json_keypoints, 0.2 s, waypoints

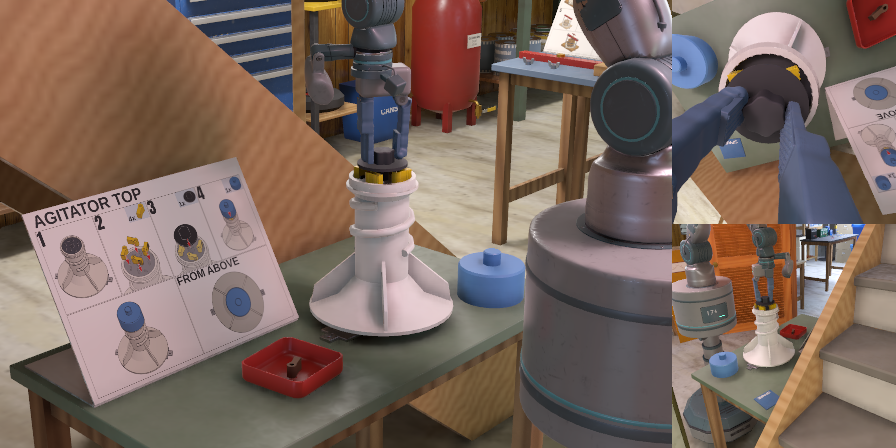R 509 130 293, 0 0 -100, 32 95 0, 36. Base. Camera -925 1052 778, 81 -48 -34, -51 -86 0
{"arm": {"points": [509.2, 129.6, 413.3, 500.2, 103.4, 293.3, 518.1, 155.9, 293.3]}, "base": [0.0, 0.0, 0.000]}

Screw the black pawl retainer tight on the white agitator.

{"arm": {"points": [515.4, 123.6, 413.1, 508.4, 117.9, 293.0, 523.6, 130.7, 293.1]}, "base": [0.1, 0.0, 0.000]}
